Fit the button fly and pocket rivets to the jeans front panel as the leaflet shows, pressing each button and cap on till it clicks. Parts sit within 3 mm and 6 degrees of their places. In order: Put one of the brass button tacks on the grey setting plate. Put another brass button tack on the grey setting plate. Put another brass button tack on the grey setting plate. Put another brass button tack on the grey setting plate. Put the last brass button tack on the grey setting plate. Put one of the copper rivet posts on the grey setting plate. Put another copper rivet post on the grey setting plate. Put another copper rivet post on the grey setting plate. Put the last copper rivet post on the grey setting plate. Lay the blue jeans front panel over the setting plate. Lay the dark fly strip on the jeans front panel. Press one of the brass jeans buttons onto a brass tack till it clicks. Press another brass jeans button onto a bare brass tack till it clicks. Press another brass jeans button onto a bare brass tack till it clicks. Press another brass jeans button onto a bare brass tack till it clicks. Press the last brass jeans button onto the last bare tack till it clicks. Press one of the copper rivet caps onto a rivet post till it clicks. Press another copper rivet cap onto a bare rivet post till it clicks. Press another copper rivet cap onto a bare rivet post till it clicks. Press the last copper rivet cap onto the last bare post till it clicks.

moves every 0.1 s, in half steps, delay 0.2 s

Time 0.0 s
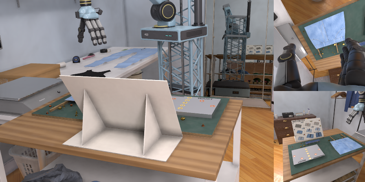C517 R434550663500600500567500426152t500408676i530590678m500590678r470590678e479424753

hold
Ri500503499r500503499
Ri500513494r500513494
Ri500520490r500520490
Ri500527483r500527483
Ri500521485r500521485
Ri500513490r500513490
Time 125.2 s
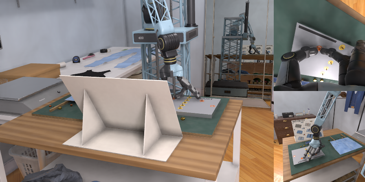C517 R538622610506600499599494492005t500484657i530616664m500512660r470615665e508451661

Ri500506495r500507494
Ri500506495r500508494
Rt500499500i500505496
hold
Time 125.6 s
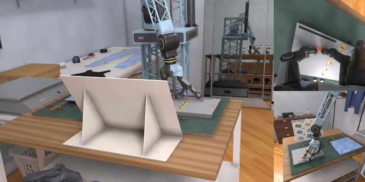C517 R538621610506600499599494492011t500482658i530620662m500516660r470620661e508451661

hold
hold
R501496502
R501490502
R500482500
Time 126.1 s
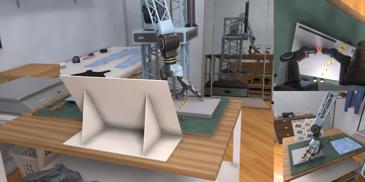C517 R538621611506600499599494492012t500481658i530622660m500516660r470624658e508450661

R497478499i500502498r500501499
R484468499500502500500i500503497
R466462500500504500500
R435464500500508500500i500504496r500502498
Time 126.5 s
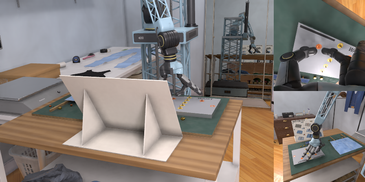C517 R537617611506600499599494492012t500481658i530622660m500516660r470623658e507447664

R409472498502514499500
R388484498501516497500
R377492499501518497500i500505496
R373496499499518498500
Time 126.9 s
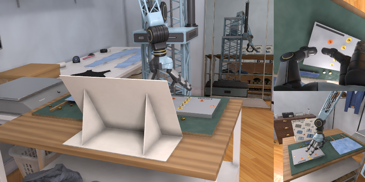C517 R520611610506600499598493483012t500481658i530622660m500516660r470623659e496444671

R375498498500518500500i500502498
R376500500500518500500
R375500498499518498500
R375500498499516498500
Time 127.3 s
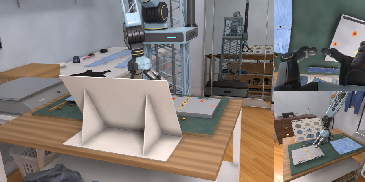C517 R494610610507600498595493471012t500481658i530625657m500516660r470623659e480445676

R373500499500516500500
R376500500500518500500
R376500500500518500500
R375500498499518498500
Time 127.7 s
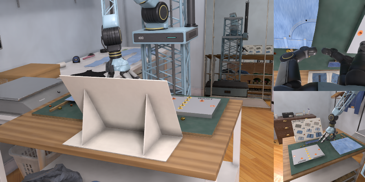C517 R468610609508600497591491459012t500481658i530625657m500516660r470623659e466449682

R375502498499518498500
R375510498498518501500
R380518500498516501500
R402530499500514500500
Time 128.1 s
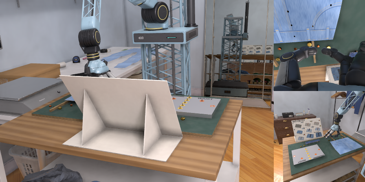C517 R442611609509600495585490448012t500481658i530625657m500516660r470623659e453456688

R425540499500510500500
R459540499498506501500
R482532500
R496518500
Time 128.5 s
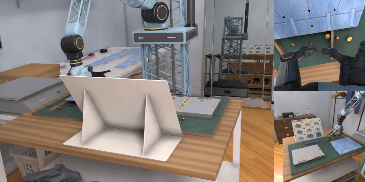C517 R426618608509599495580490442012t500481658i530625657m500516660r470623659e445465688

R499508498
hold
hold
hold
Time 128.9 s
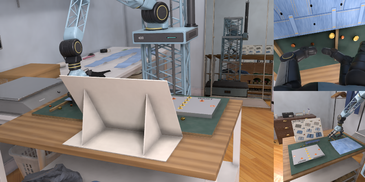C517 R425621608508599494580490442012t500481658i530625657m500516660r470623659e445467688

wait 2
R512506514
R522512525
R518514522
R506512508
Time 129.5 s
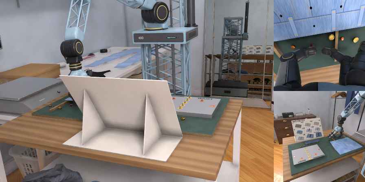C517 R427622611508599494580490442012t500481658i530625657m500516660r470623659e445466688

R501510502
R500506500
R500502500
hold
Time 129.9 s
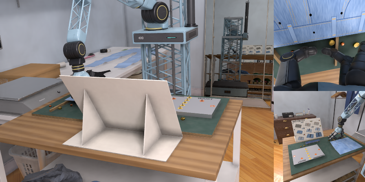C517 R428624612508599494580490442012t500481658i530625657m500516660r470623659e445466688

R498500496
R497500495
R495500491
R493500490
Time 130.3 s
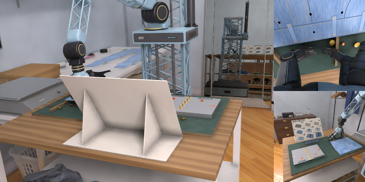C517 R428624611508599494580490442012t500481658i530625657m500516660r470623659e445467687

R489500488
R488500486
R489500483
R489500483
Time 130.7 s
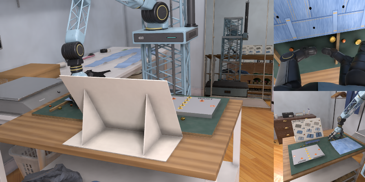C517 R426625609508599494580490442012t500481658i530625657m500516660r470623659e444469687

R493500490
R496498497
R501490502
R501484502
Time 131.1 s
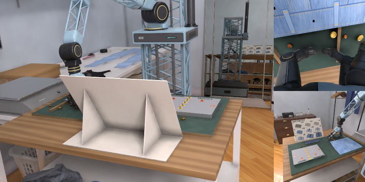C517 R424624607508599494580490442012t500481658i530625657m500516660r470623659e444470686

R493482490
R483486477
R478490471
R482490474
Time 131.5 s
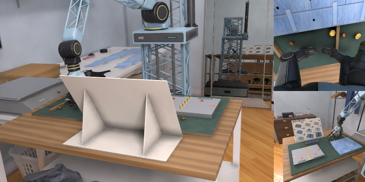C517 R423621605508599494580490442012t500481658i530625657m500516660r470623659e444470686

R490492485
hold
R500500500
hold
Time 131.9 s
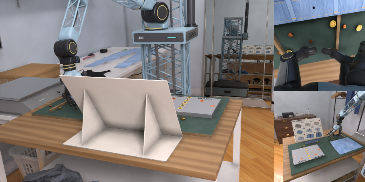C517 R420620601508599494580490442012t500481658i530625657m500516660r470623659e444472685

hold
R498478501500502500500
R499458503500506500500
R497450506501522502500
R497460511504540503500
R496476514506552503500
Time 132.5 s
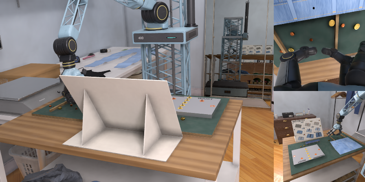C517 R420614601508599493578490439012t500481658i530625657m500516660r470623659e446466686

R494490514506556503500
R492500515506558503500
R492502515506558503500
R494506514506556503500
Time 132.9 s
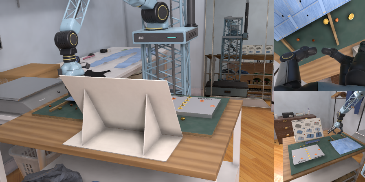C517 R418610604503600495551494414012t500481658i530625657m500516660r470623659e453461683

R494514514507554501500
R495536512505542502500
R495552507504528500500
R499550503
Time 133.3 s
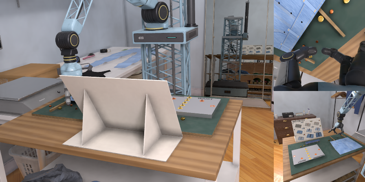C517 R417612607501600499512499401012t500481658i530625657m500516660r470623659e458462678

R498534501
R501516502499500503500
hold
R502500499500500500500
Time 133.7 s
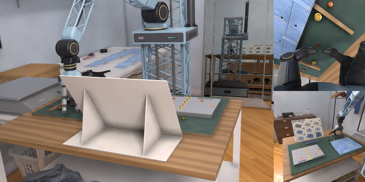C517 R416621608501600500504500400012t500481658i530625657m500516660r470623659e458467675

hold
hold
hold
hold
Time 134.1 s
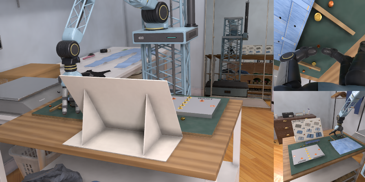C517 R416622608500600500504500400012t500481658i530625657m500516660r470623659e458467675

R501504502
R499508503
R499512503
R501512502
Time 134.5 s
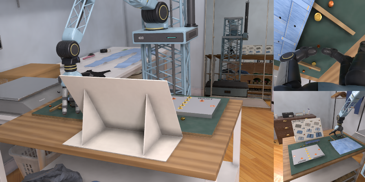C517 R417622608500600500504500400012t500481658i530625657m500516660r470623659e457467675

R501512502
R500510500
R500510500
R500510500
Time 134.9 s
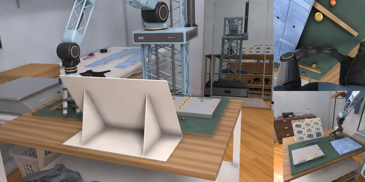C517 R417625608500600500504500400012t500481658i530625657m500516660r470623659e457469674

R500510500
R500508500
R500500500
hold
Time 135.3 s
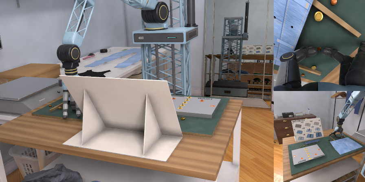C517 R417626608500600500504500400011t500481657i530625657m500516660r470623659e457470674

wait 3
Rm500501500
hold
hold
Rt500501500m500500501r500502498
Rt500504500m500496500
Rt500505500m500495500
R500496500m500495500
R500488500t500504500m500495500
R500478500t500499500m500499499
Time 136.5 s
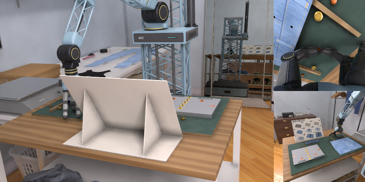C517 R417626608500600500504500400005t500485657i530625657m500513660r470622659e457470674

R501472502t500501499i500497503m500496497r500501499
R501480502t500503497i500493506m500493495r500496503
R500492500i500493506r500492506
Rt500505497i500492506m500493497r500492506
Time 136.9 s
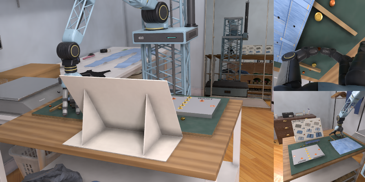C517 R417622609500600500504500400004t500484658i530623658m500512660r470621660e458467675

Ri500492506r500495503
R502498499t500504498i500492506m500494497r500499501
R511482499t500503498i500492505m500495497
R525462496i500493504m500496498r500504497
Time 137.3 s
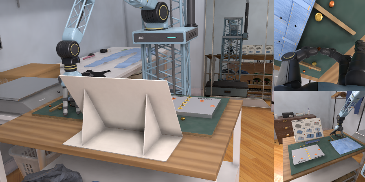C517 R417622608500600500504500400004t500484658i530613666m500512660r470607671e458467675

R555452489498500501500t500502499i500497502r500505497
R586458482i500498501m500497499r500505496
R610468476i500501499r500507495
R624478473500500500500i500503498m500498499
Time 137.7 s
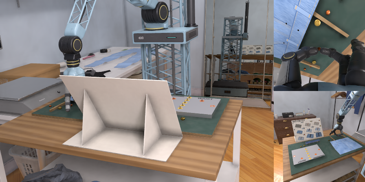C517 R424614607500600499504499400004t500484658i530606671m500512660r470609670e465458675

R631488474499500498500i500505497r500502499
R631496474i500505497r500503498
R630498472i500504497
R630500472500500500500t500501499i500503498r500503497
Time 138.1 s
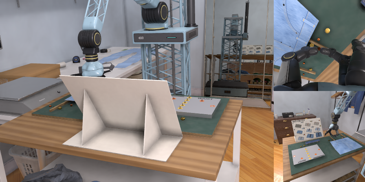C517 R450610602500600499504499400004t500484658i530609669m500512660r470615666e479452671

R630500472497500499500i500503498r500502498
R631500474r500500499
R631500474r500498502
R633500473i500501499r500498502
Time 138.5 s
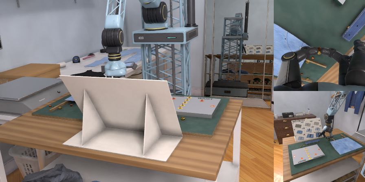C517 R477610596500600497503497400004t500484658i530614666m500512660r470617663e495449666

R633500473497500499500
R631500474r500502498
R631500474
R630500472
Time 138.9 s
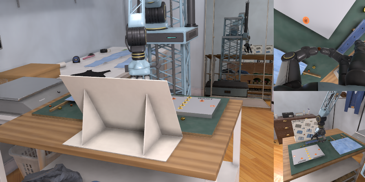C517 R504610591500600496503496400004t500484658i530614665m500512660r470614666e512448662

R630500472
R628500473497500499500
R631500474
R631502474497502499500
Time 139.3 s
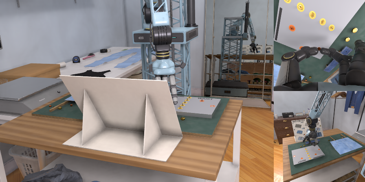C517 R531611585500600496503496400004t500484658i530615665m500512660r470614666e529451659

R631506474
R628512473497500499500
R614516476
R593522483
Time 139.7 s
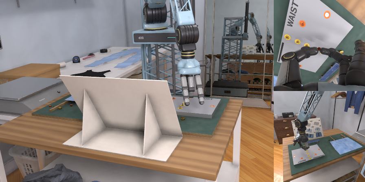C517 R559611580500600495502495400004t500484658i530615665m500512660r470614666e546455658

R561524488
R535524493
R516516496
R506510499
